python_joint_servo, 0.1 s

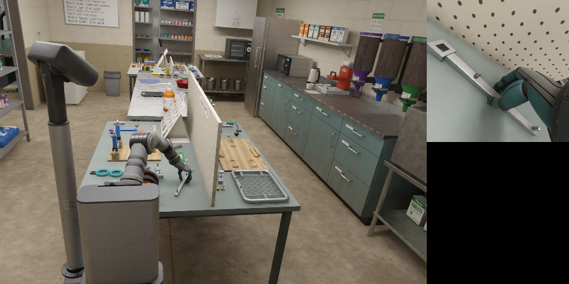R joints 11 50 -11 72 -32 66 110, 511 -256 13, 0 0 -100, -39 -92 0, 11, tips 13 25 105, 18 48 106, 4 50 105. Torso joints 523. Base. Camera -891 -83 831, 90 -20 -38, -18 -98 8
arm.servo_j([0.190, 0.865, -0.189, 1.249, -0.552, 1.155, 1.912])
arm.gripper.move(0.011)
arm.move_thumb(0.013, 0.025, 0.105)
arm.move_index(0.018, 0.048, 0.106)
arm.move_middle(0.004, 0.050, 0.105)
torso.move(0.523)
base.move(0.000, 0.000, 0.000)

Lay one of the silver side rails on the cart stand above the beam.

arm.servo_j([0.191, 0.843, -0.189, 1.248, -0.550, 1.174, 1.896])
arm.gripper.move(0.000)
arm.move_thumb(0.015, 0.039, 0.100)
arm.move_index(0.017, 0.039, 0.102)
arm.move_middle(0.004, 0.046, 0.104)
